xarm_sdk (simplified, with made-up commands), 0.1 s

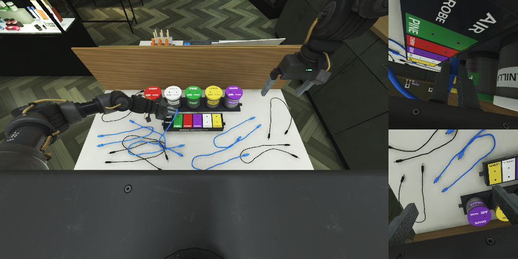R 432 -301 372, 0 0 -100, 0 100 0, 110. L 541 106 93, 21 -76 -61, 96 26 0, 12. Base. Head 0 63. Camera 113 0 710, 46 0 -89, 0 -100 0
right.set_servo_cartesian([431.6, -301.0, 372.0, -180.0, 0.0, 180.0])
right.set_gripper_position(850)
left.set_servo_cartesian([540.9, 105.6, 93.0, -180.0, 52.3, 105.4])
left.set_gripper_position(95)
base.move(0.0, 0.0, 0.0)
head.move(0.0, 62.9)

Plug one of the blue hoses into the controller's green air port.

left.set_servo_cartesian([541.1, 105.5, 89.4, -179.6, 51.9, 105.7])
left.set_gripper_position(1)
